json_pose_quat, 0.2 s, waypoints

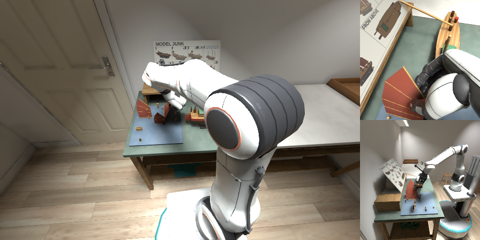R 638 104 145, 52 23 -82, -12 -93 -34, 15, tips 21 48 177, 34 85 178, 9 84 178, -14 57 94, -30 56 84. Base. Head -8 47. Camera 20 146 648, 67 -10 -73, -14 -99 0
{"arm": {"position": [0.638, 0.104, 0.145], "rotation": [0.149, -0.950, 0.103, -0.255], "gripper": 0.015, "thumb": [0.021, 0.048, 0.177], "index": [0.034, 0.085, 0.178], "middle": [0.009, 0.084, 0.178], "ring": [-0.014, 0.057, 0.094], "little": [-0.030, 0.056, 0.084]}, "base": [0.000, 0.000, 0.000], "head": [-0.140, 0.822]}

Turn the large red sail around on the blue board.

{"arm": {"gripper": 0.007, "thumb": [0.021, 0.052, 0.177], "index": [0.034, 0.080, 0.178], "middle": [0.009, 0.079, 0.178]}}
